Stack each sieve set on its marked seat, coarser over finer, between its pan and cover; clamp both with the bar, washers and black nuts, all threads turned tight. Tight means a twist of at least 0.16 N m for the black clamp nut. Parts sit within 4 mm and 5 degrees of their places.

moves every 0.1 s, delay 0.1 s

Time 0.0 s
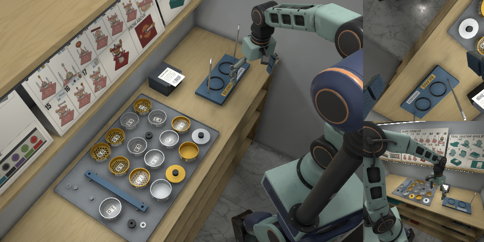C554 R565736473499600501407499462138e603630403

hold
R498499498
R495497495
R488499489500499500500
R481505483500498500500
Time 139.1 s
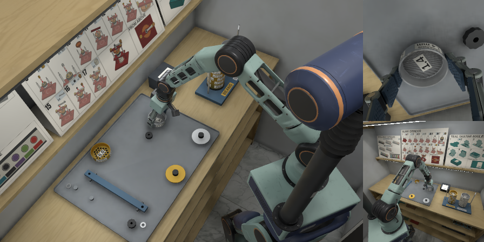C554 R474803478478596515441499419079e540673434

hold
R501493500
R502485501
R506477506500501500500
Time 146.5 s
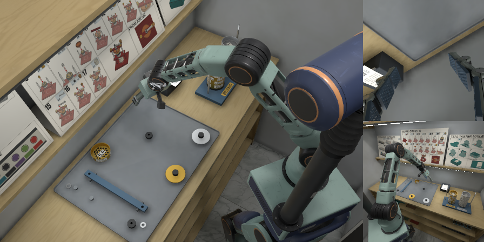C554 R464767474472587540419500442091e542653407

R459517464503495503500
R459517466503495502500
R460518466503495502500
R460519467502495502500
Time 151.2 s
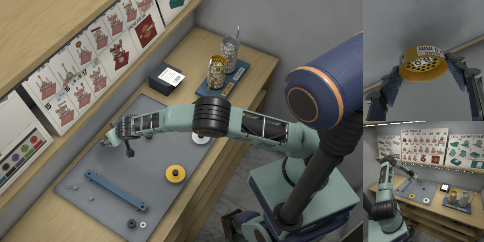C554 R434789444461582542425499434078e522676383

R540475527500507500500
R540474527500508499500
R540475527500509499500
R541475528500509499500
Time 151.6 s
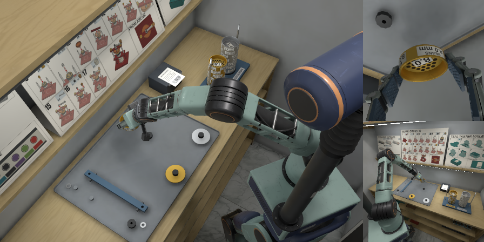C554 R452777456466582546419498442078e530663386

R541476528500509499500
R540476527500509500500
R540476527500510500500
R541475528500510499500
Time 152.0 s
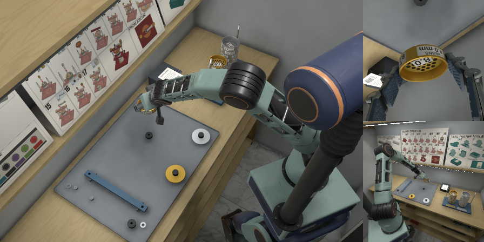C554 R469767468472582550412498453078e539653389

R541476528500510499500
R540476528500510500500
R540476528500509500500
R541477528500509499500
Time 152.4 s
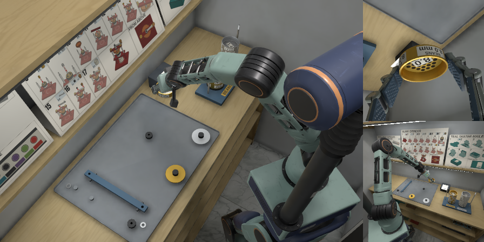C554 R487756481480582553406498467078e548645392

R540477528500510499500
R540477529501510499500
R539477529501509500500
R540478529500509500500
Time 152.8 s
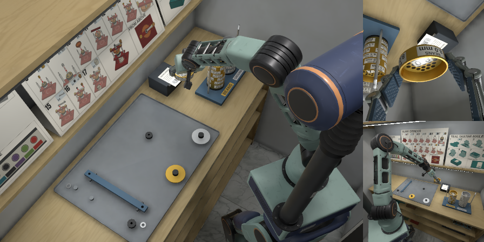C554 R505746493488582555402499481078e556640395

R540478530500509500500
R539479531500509500500
R539481532500508500500
R538486535500508500500
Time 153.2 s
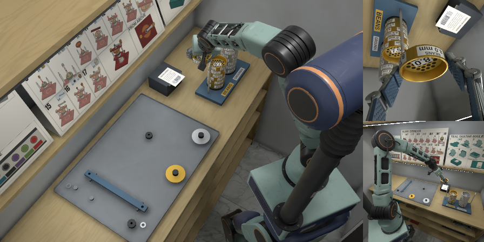C554 R522737507495583556400498494078e563637400

R535493537501508499500
R527511535501507499500
R519528528501506500500
R512537518501505500500
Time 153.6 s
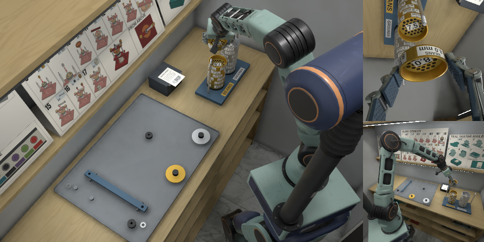C554 R537735522502583556400499505078e563639409

R506537509500504500500
R502533503500503500500
R500528501
R500520500
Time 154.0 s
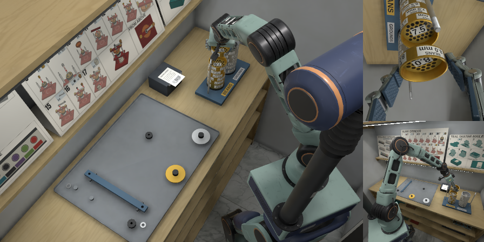C554 R540750528506583556401499512078e556646417

R501513500
R500507499
R500502499
hold
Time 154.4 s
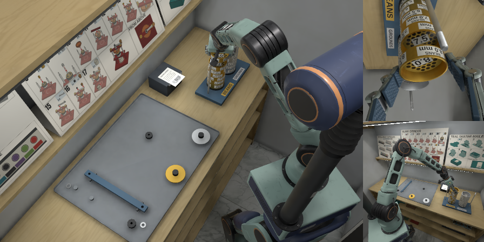C554 R541757528506583556401499512078e553649419

hold
R498504500501500500500
R497509500
R497513500501500500500
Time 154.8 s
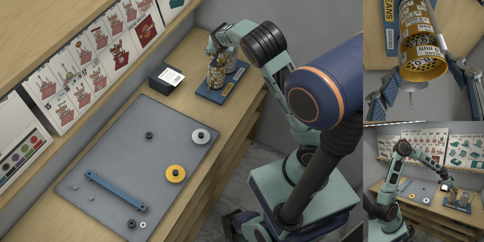C554 R540758528506582557401499512078e553650419

R499513500501500500500
R499510500
R499507500
R500504500
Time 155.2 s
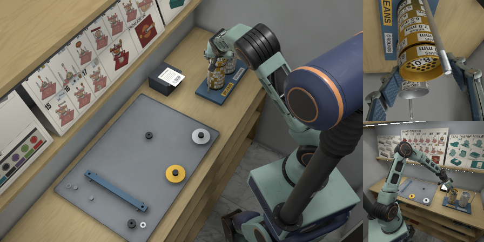C554 R539763528506582557401499512078e550652420

R500502500500500500513
hold
hold
hold
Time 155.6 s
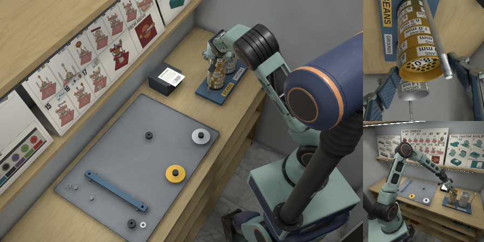C554 R539764528506582557401499512091e549653420

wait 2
R500499500
R500498500500500500481
hold
R500499500
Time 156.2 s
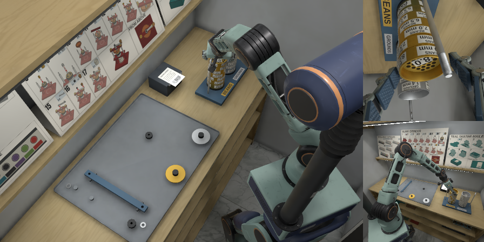C554 R539764528506582557401499512089e549653420

hold
hold
hold
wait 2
R500492500
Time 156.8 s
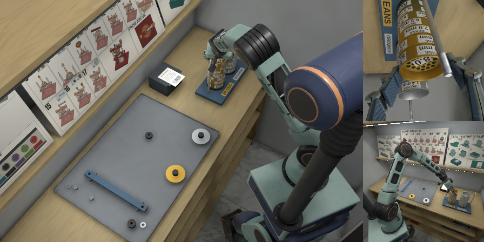C554 R539764528506582557401499512078e549653420

R500485499
R500484499
R500488499
R500493500
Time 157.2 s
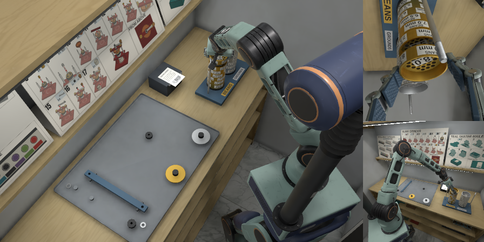C554 R539759528506582557401499512078e551651419

hold
hold
hold
R500504500
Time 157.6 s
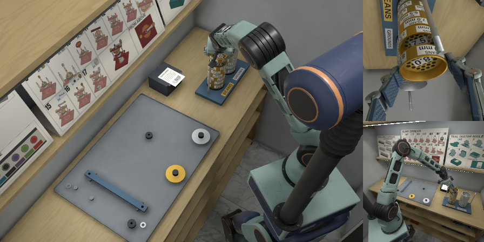C554 R539757528506582557401499512078e552650418

R500509500
R500512500
R500512500
R500509500
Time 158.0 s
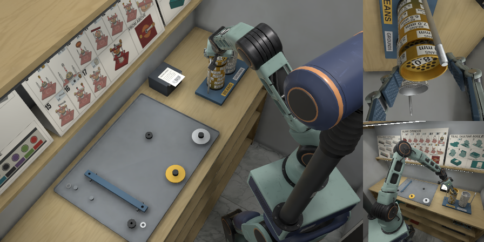C554 R539761528506582557401499512078e550651419

R500507499
R500503499
R500502500500500500513
hold
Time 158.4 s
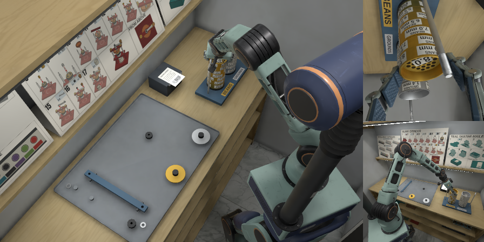C554 R539764528506582557401499512078e549653420

hold
hold
hold
hold
R500493500
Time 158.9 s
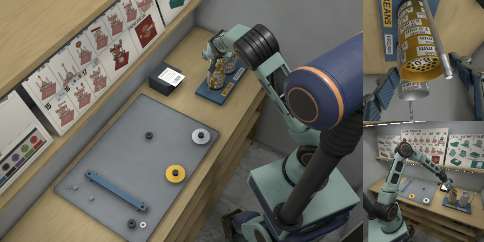C554 R539764528506582557401499512091e549653420

R500485499
R499477495
R498476489
R493487476498501501500
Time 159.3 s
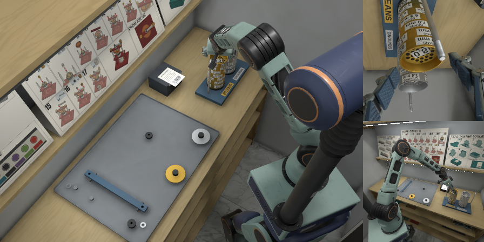C554 R539757526506582558401499512091e551650417

R490501462497502501500
R488513455495502500500
R487520454494503500500
R488524456493504501500
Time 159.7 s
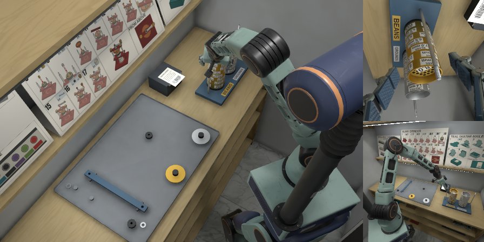C554 R535758509506585553401498514091e551646408

R488526456492504501460
R488527456491503501460
R487528456491503502460
R488528457492504502460
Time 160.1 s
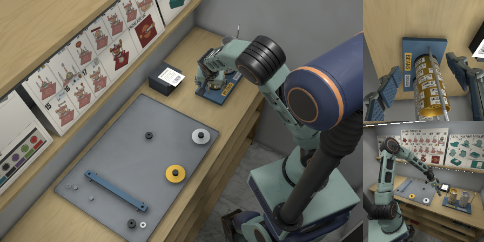C554 R530770490507590542402499520076e548647402

R488528457492504502470
R488528458492504502500
R488527461493503502500
R490525464494502501500
